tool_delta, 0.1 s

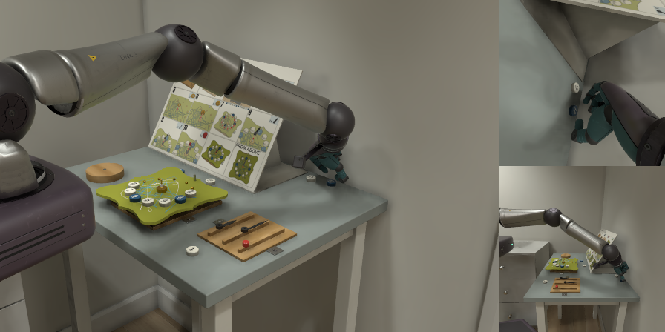R 209 488 1171, 47 84 27, -49 0 87, 21, tips 17 22 106, 17 72 107, 7 44 74, -10 40 66, -21 40 59. Base. Camera 507, 1 37 93, 100 -2 0

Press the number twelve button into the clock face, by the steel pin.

R507500512500500500499i500500500m500500499r500500500l500500500 B500500500
